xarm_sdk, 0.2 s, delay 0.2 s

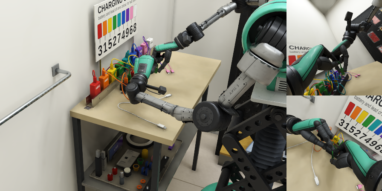R 478 -66 120, 15 24 -96, 97 16 20, 0, tips 15 36 124, 17 58 125, 7 44 72, -10 40 64, -21 39 58. L 479 -35 155, 5 -93 -35, -12 34 -93, 0, tips 16 -42 125, 18 -53 126, 6 -45 63, -10 -43 56, -22 -42 51. Base. Camera 23 1179 744, 33 -80 -50, -92 -40 4
right.set_servo_cartesian([478.0, -65.8, 119.8, 168.5, -12.2, 101.9])
right.set_gripper_position(0)
right.move_thumb(15.1, 36.5, 124.3)
right.move_index(16.6, 58.5, 125.2)
right.move_middle(6.6, 43.8, 71.7)
right.move_ring(-9.9, 40.4, 63.5)
right.move_little(-21.1, 39.0, 57.6)
left.set_servo_cartesian([479.2, -35.2, 155.4, -110.7, -5.6, -174.7])
left.set_gripper_position(0)
left.move_thumb(15.9, -42.2, 124.8)
left.move_index(17.9, -52.9, 126.2)
left.move_middle(6.4, -44.8, 62.6)
left.move_ring(-10.0, -43.3, 55.8)
left.move_little(-21.8, -41.8, 50.7)
base.move(0.0, 0.0, 0.0)

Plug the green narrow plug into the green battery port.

right.set_servo_cartesian([478.0, -65.7, 119.9, 168.5, -12.2, 101.9])
right.move_thumb(18.1, 62.6, 112.5)
right.move_index(20.8, 33.8, 113.3)
right.move_middle(6.7, 43.9, 67.0)
right.move_ring(-9.8, 40.3, 58.9)
right.move_little(-20.4, 39.5, 54.1)
left.set_servo_cartesian([479.1, -35.3, 155.2, -110.7, -5.6, -174.7])
left.move_thumb(16.8, -55.7, 119.8)
left.move_index(19.2, -38.3, 120.6)
left.move_ring(-10.1, -43.6, 55.6)
left.move_little(-21.4, -41.8, 50.6)
base.move(0.0, 0.1, 0.0)
